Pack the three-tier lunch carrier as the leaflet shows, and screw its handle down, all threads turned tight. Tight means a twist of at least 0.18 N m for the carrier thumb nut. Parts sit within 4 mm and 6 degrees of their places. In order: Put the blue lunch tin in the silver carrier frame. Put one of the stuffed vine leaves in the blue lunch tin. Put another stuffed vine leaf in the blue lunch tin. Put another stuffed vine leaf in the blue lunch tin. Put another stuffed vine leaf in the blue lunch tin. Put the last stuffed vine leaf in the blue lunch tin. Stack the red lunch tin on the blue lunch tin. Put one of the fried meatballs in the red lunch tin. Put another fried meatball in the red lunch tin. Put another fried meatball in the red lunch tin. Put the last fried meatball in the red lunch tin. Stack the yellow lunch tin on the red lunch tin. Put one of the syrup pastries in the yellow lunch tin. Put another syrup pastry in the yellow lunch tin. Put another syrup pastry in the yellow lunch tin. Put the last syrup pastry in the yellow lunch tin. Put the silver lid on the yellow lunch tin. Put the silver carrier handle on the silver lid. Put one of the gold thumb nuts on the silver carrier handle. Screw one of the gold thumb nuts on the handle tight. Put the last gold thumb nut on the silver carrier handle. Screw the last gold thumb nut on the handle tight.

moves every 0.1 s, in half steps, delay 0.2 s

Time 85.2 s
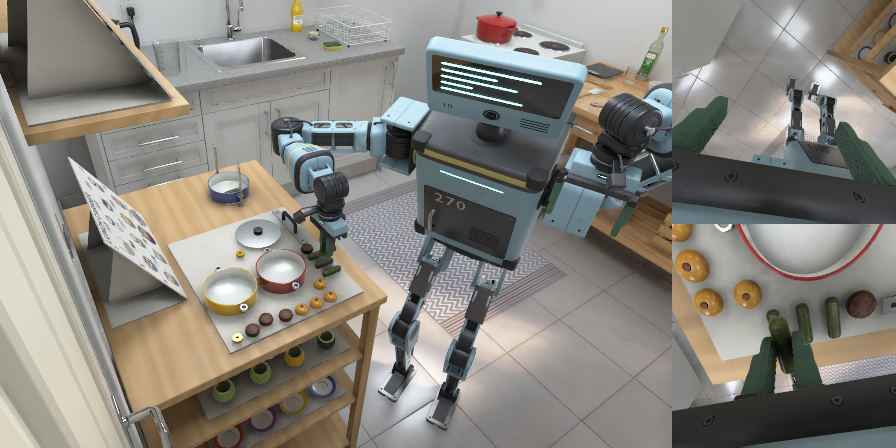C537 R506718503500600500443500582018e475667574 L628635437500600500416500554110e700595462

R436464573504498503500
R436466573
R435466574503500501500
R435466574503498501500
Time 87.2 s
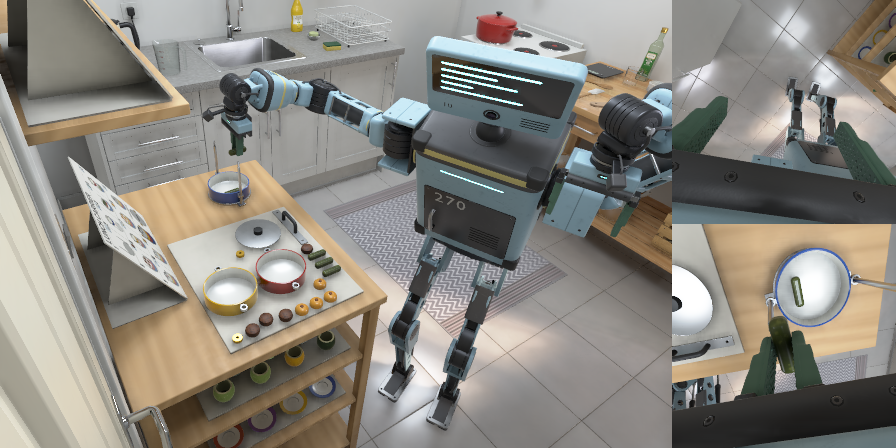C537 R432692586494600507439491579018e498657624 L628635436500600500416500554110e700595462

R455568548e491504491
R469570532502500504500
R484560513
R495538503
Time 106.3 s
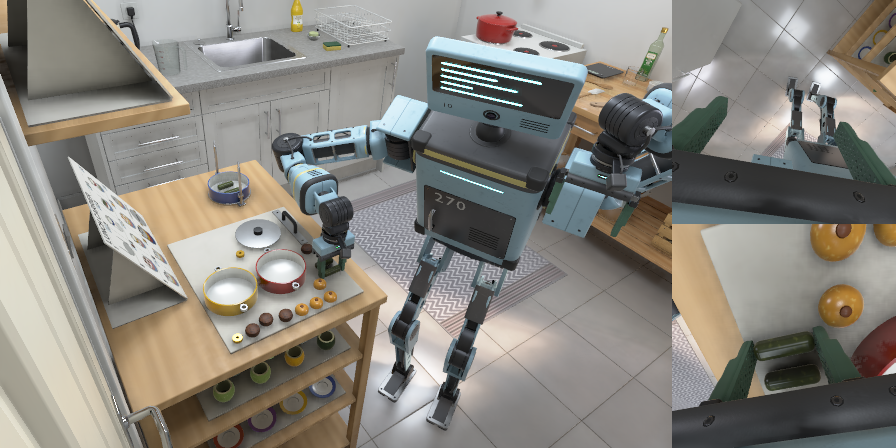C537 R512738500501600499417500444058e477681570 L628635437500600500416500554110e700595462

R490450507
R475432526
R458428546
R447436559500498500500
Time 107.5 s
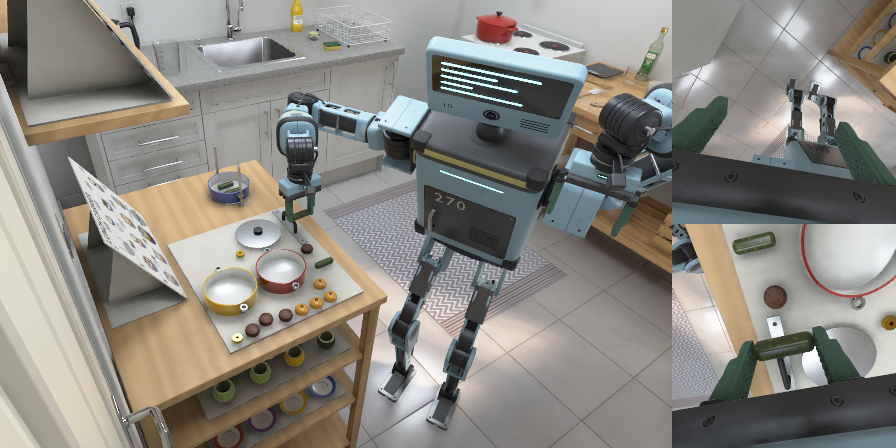C537 R486708528503600499419502442058e485660606 L628635437500600500416500554110e700595462

R432466573
R433468575502498499500
R433472575
R431474576503498501500
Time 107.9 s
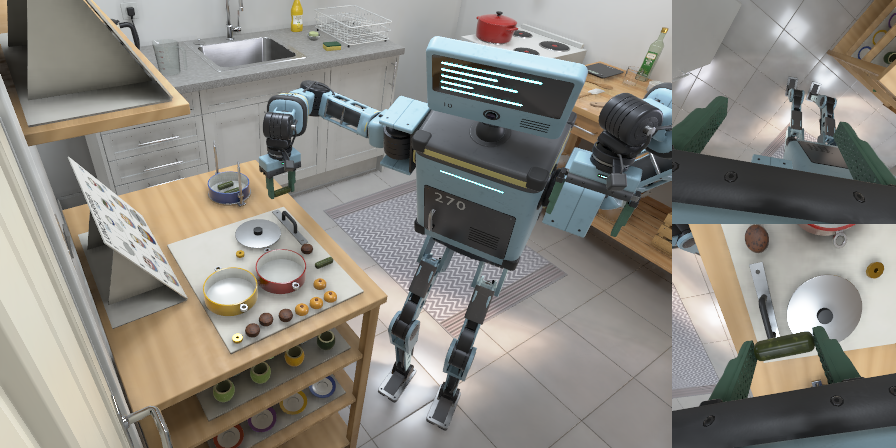C537 R471699544503600499419502441058e493656618 L628634437500600500416500554110e700595462

R431476576
R431480576e510502511
R429484577502498499500
R429488577
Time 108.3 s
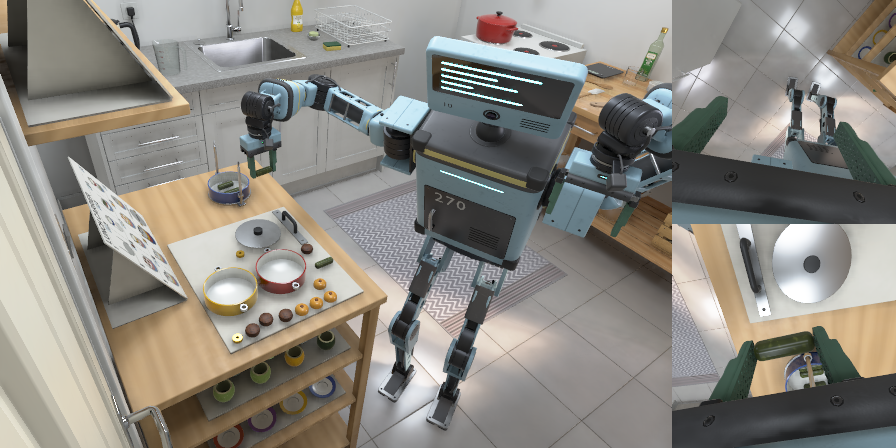C537 R455693561503600500420503440058e497653623 L628635437500600500416500554110e700595462

R429496577
R429504577503498501500
R430518574
R433534571
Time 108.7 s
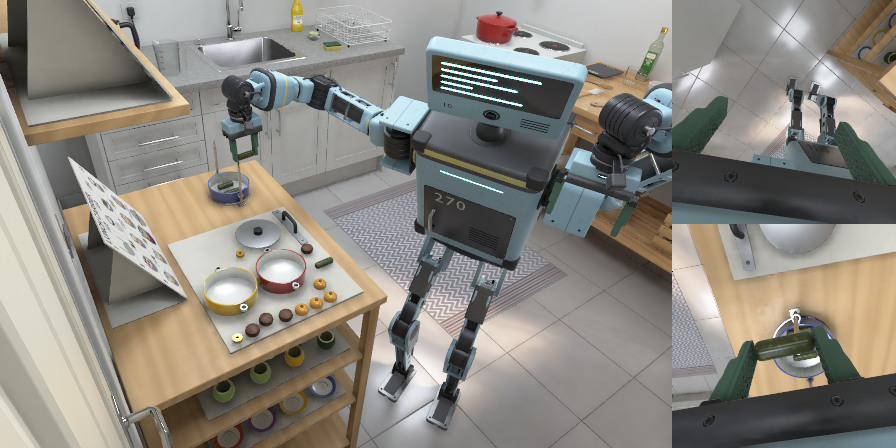C537 R439691578504600501421504439058e498653623 L628635437500600500416500554110e700595462

R442554561503498501500
R454574546e486514485
R472576528e488514490
R486562512e496512497
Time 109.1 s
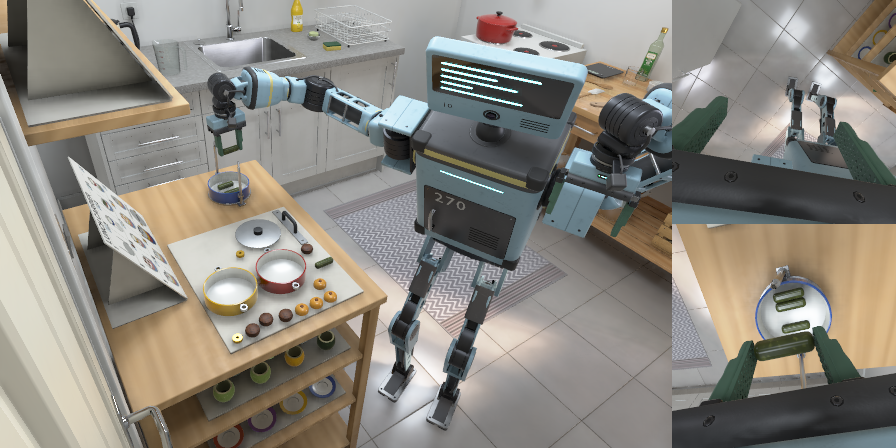C537 R425698594504600502422504438058e495654620 L628635437500600500416500554110e700595462

R496540502e497502499
R499518498e497502499
R500504500500500500500e500502500
hold
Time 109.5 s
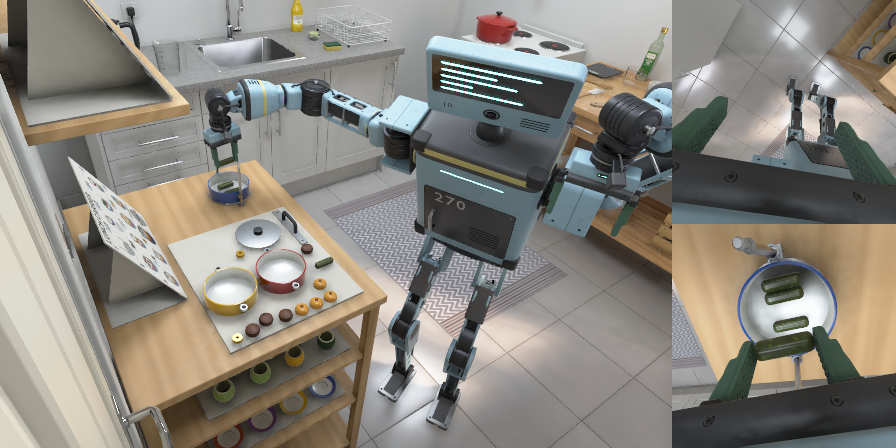C537 R421711598504600502422504438058e493656618 L628634437500600500416500554110e700595462

hold
R499520498
R499540498
R500560500
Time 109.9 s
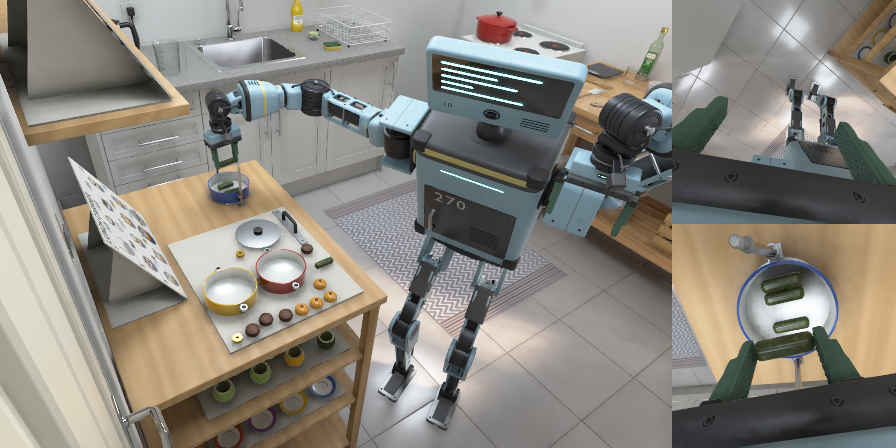C537 R421712598504600502422504438058e493656618 L628635437500600500416500554110e700595462

R500574500
R500576500
R500570500
R500554500
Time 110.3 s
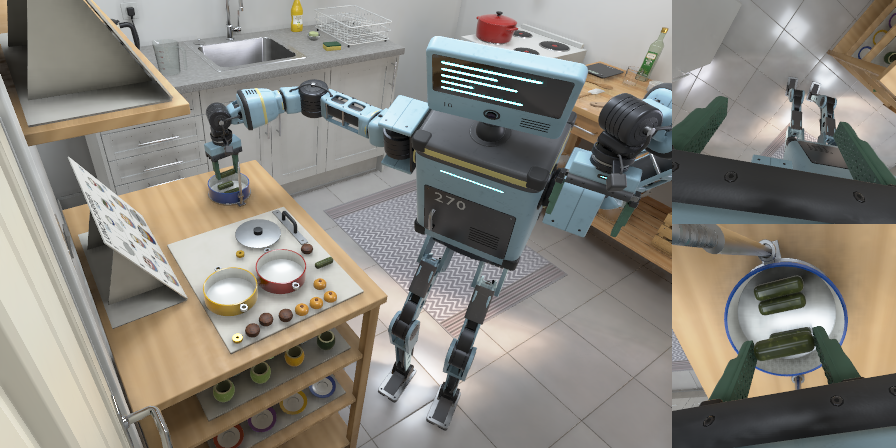C537 R421724597504600502422505438058e492657617 L628635437500600500416500554110e700595462

R498536501
R495516507
R489504514
R485500519
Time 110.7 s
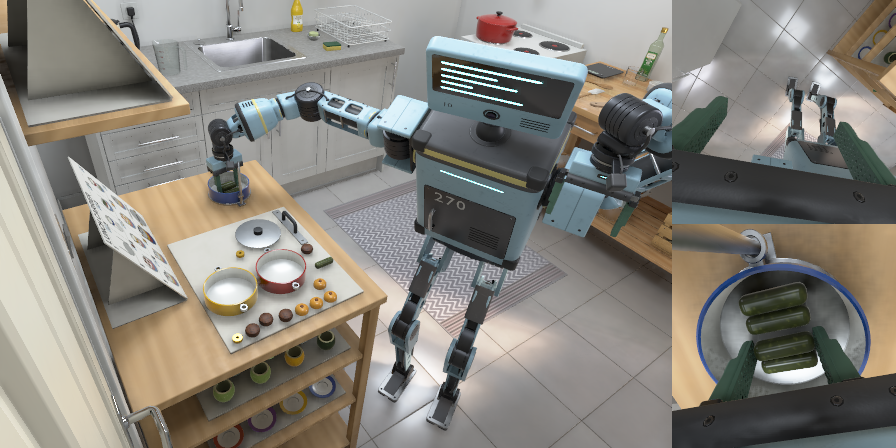C537 R421737598504600502422505438058e490659615 L628635437500600500416500554110e700595462

R487500518
R492500511
hold
hold
